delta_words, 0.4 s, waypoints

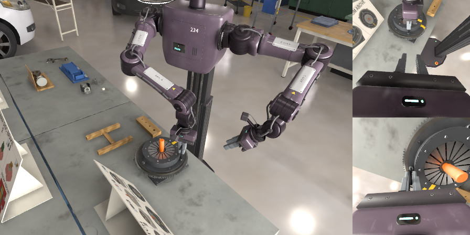R 69 818 822, 0 100 -1, -92 0 38, 6. L 252 698 747, -60 74 31, 46 0 89, 24. Base. Camera 951, 3 61 79, 100 -5 0

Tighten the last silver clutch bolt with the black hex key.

R right 1 cw 52 close 5 L right 0 B500500500
